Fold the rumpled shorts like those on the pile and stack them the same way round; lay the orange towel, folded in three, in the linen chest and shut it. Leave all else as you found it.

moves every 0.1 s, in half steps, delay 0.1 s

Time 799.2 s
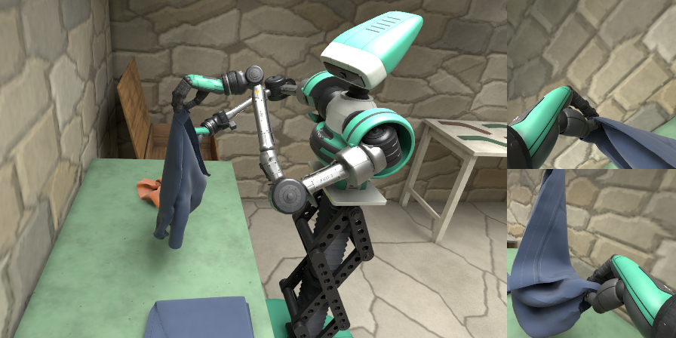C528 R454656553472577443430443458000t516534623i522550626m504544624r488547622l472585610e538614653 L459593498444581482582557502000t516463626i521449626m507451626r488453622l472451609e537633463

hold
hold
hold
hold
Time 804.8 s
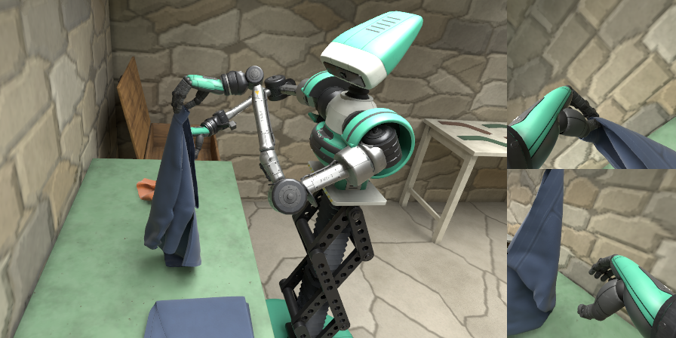C528 R454656553472577443430443458063t515508624i521586626m504586626r487586622l473586610e537614653 L459593498444581482582558502000t516463626i521448626m507451626r488453622l472451609e537633463

Rl499503499
hold
Rl500502499
Rl501500500
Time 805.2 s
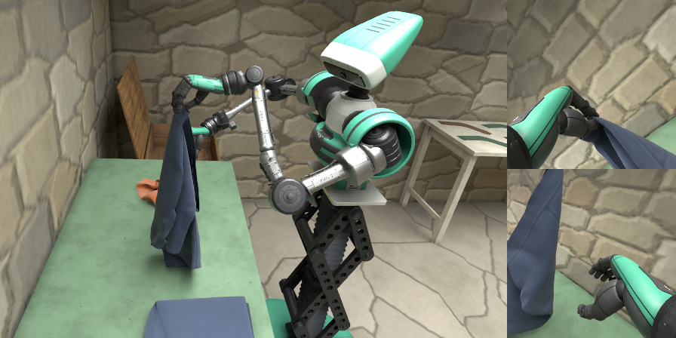C528 R454656553472577443430443458063t515508624i521586626m504586626r487586622l472588609e537614653 L459593498444581482582558502000t516463626i521448626m507451626r488453622l472451609e537633463

hold
Rl500499500
hold
hold
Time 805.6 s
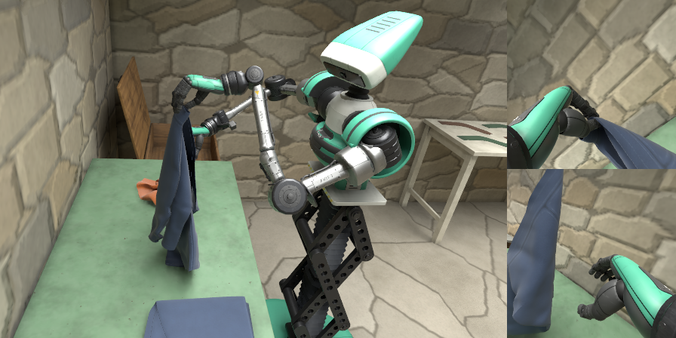C528 R454656553472577443430443458063t515508624i521586626m504586626r487586622l473588609e537614653 L459593498444581482582558502000t516463626i521448626m507451626r488453622l472451609e537633463

hold
hold
hold
hold
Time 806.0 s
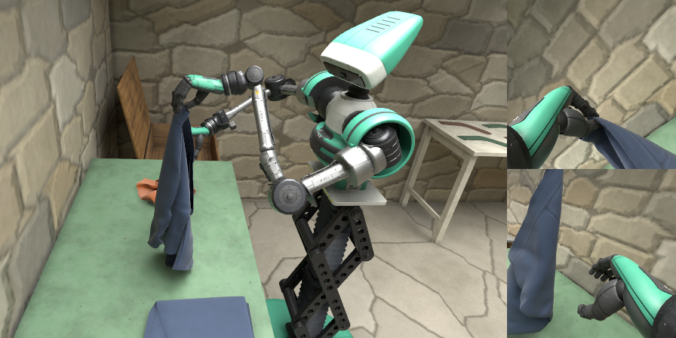C528 R454656553472577443430443458063t515508624i521586626m504586626r487586622l472588609e537614653 L459593498444581482582558502000t516463626i521448626m507451626r488453622l472451609e537633463

hold
hold
hold
hold
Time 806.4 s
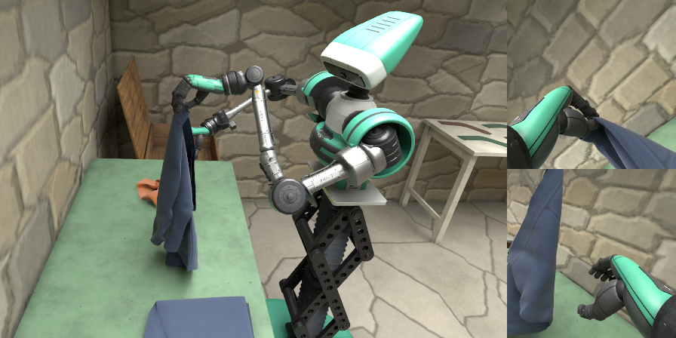C528 R454656553472577443430443458063t515508624i521586626m504586626r487586622l472588609e537614653 L459593498444581482582558502000t516463626i521448626m507451626r488453622l472451609e537633463

hold
hold
hold
hold
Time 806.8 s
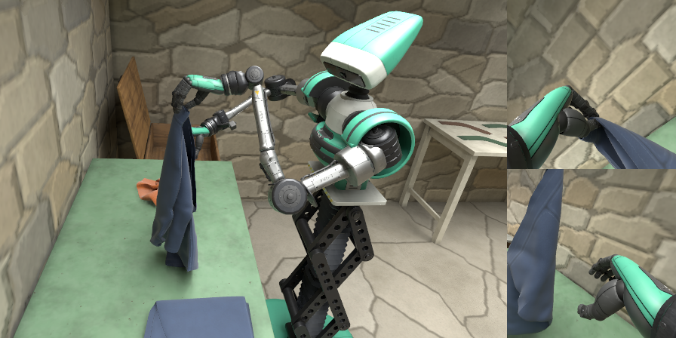C528 R454656553472577443430443458063t515508624i521586626m504586626r487586622l472588609e537614653 L459593498444581482582558502000t516463626i521448626m507451626r488453622l472451609e537633463

hold
hold
hold
hold
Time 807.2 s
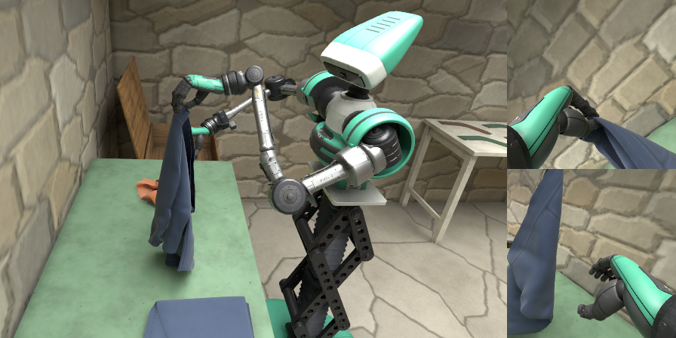C528 R454656553472577443430443458063t515508624i521586626m504586626r487586622l472588609e537614653 L459593498444581482582558502000t516463626i521448626m507451626r488453622l472451609e537633463

hold
hold
hold
hold
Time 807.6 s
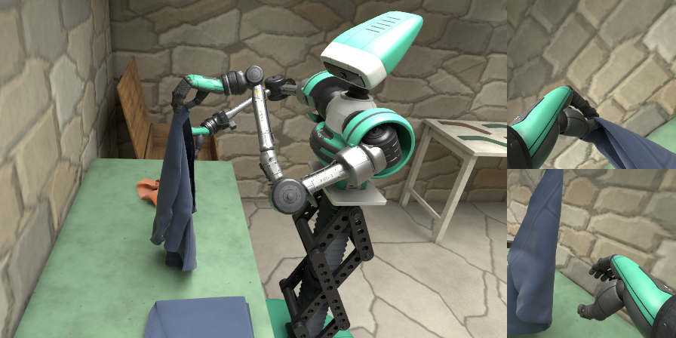C528 R454656553472577443430443458063t515508624i521586626m504586626r487586622l472588609e537614653 L459593498444581482582558502000t516463626i521448626m507451626r488453622l472451609e537633463

hold
hold
hold
hold
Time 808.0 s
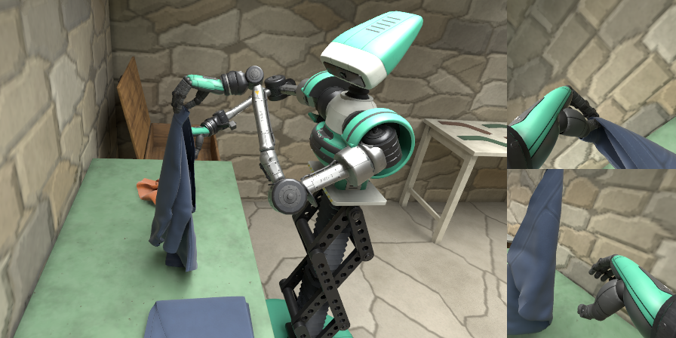C528 R454656553472577443430443458063t515508624i521586626m504586626r487586622l472588609e537614653 L459593498444581482582558502000t516463626i521448626m507451626r488453622l472451609e537633463

hold
hold
hold
hold
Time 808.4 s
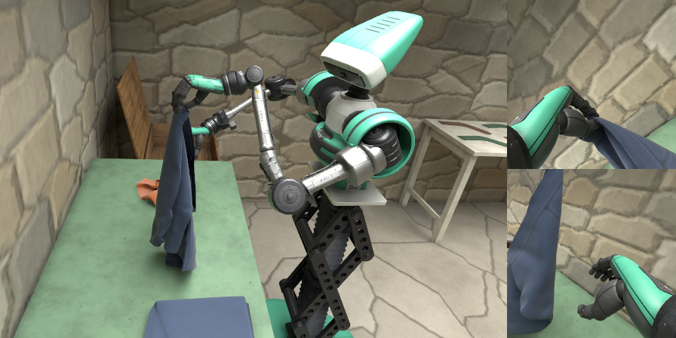C528 R454656553472577443430443458063t515508624i521586626m504586626r487586622l472588609e537614653 L459593498444581482582558502000t516463626i521448626m507451626r488453622l472451609e537633463

hold
hold
hold
hold
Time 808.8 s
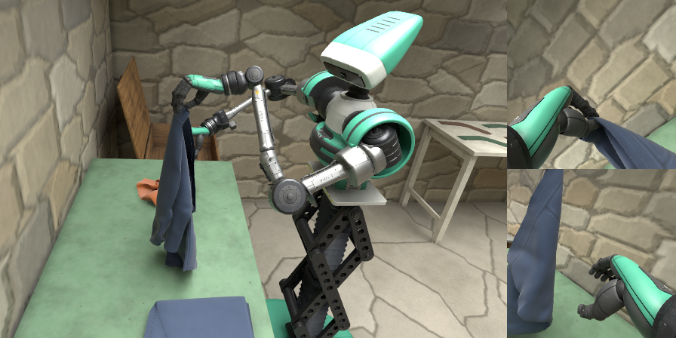C528 R454656553472577443430443458063t515508624i521586626m504586626r487586622l472588609e537614653 L459593498444581482582558502000t516463626i521448626m507451626r488453622l472451609e537633463

hold
hold
hold
hold
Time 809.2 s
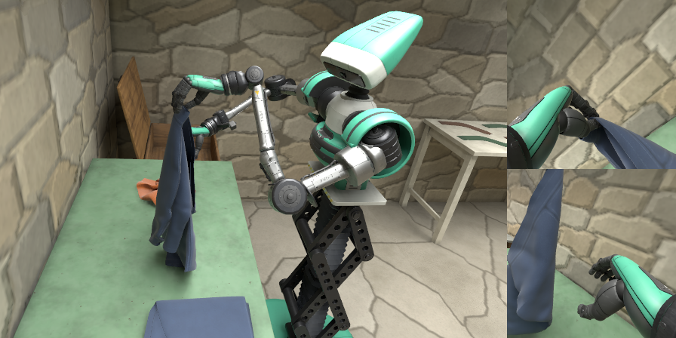C528 R454656553472577443430443458063t515508624i521586626m504586626r487586622l472588609e537614653 L459593498444581482582558502000t516463626i521448626m507451626r488453622l472451609e537633463

hold
hold
hold
hold
